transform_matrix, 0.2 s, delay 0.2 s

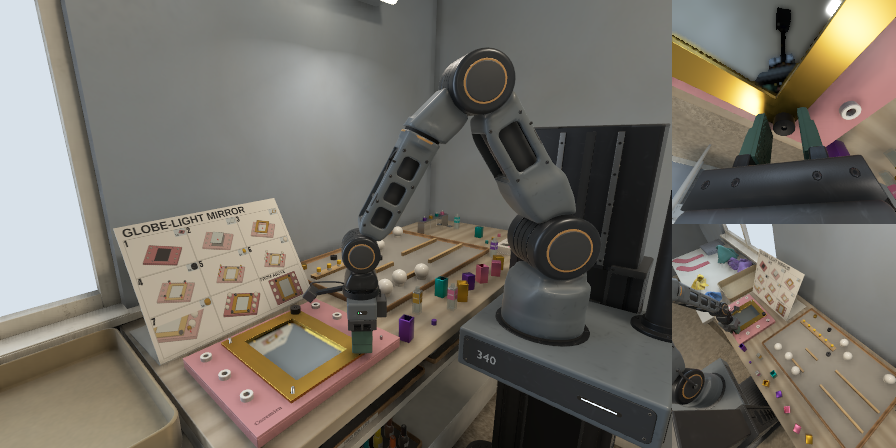R 308 -242 48, -1 0 -100, -71 -70 0, 34. Base. Camera 766 179 450, -66 -70 -25, -72 69 -3
matrix: 0.704 -0.711 -0.006 0.308 -0.711 -0.704 -0.001 -0.242 -0.003 0.005 -1.000 0.048; gripper: 0.034
base: 0.000 0.000 0.000

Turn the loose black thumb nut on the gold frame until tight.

matrix: 0.996 0.086 -0.002 0.308 0.086 -0.996 -0.005 -0.243 -0.003 0.004 -1.000 0.048
